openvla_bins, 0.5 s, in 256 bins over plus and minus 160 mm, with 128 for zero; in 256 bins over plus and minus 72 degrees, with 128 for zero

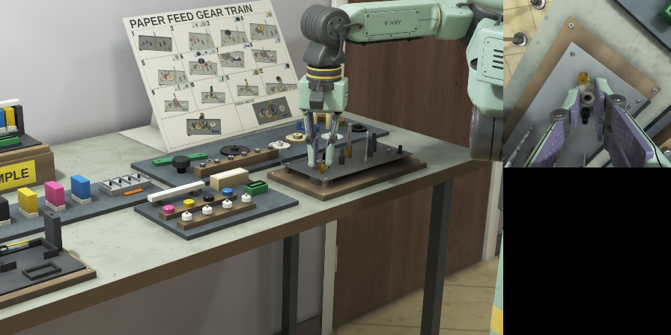R 131 -23 1575, 0 94 34, -97 -8 23, 16. Base. Camera 570, 1 -94 -34

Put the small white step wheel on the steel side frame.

128 124 127 128 128 128 54 128 128 128
